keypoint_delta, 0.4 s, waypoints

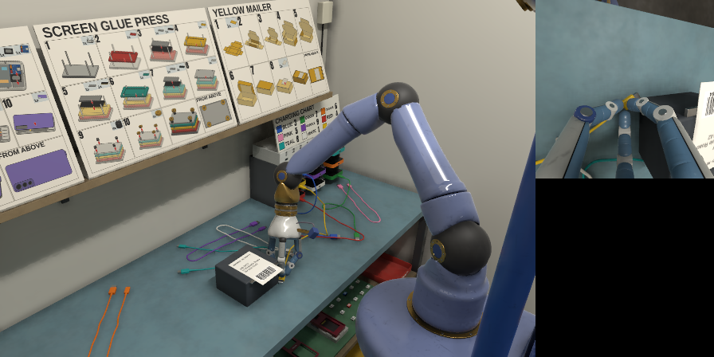R 39 741 937, -5 93 -37, -93 -18 -32, 8, tips 0 -11 147, 11 6 147, -11 6 147. Base. Camera 759, 0 45 89, 100 0 0

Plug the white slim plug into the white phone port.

R508502502493499498507501502t500502500i493497498m504498498 B500500500
